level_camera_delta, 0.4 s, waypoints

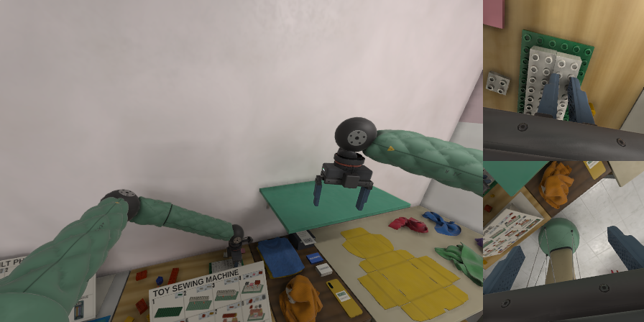R 289 293 409, 0 100 0, 99 0 -17, 110. L -33 829 616, 0 100 0, 20 0 -98, 13. Base. Camera 874, 0 36 93, 100 0 0

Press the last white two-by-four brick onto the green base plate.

R500500499500500500500 L500511499500499500500 B500500500
